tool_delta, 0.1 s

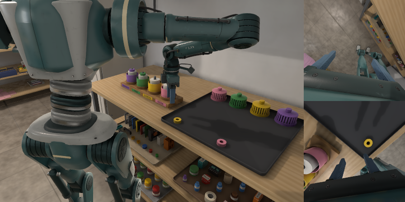R 78 404 831, 0 100 0, 13 0 -99, 55. L -510 244 976, 0 100 0, 99 0 -17, 110. Base. Camera 502, -1 45 89, 100 2 0

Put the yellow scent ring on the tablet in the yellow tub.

R514545520499500500500 L500500500500500500500 B500500500
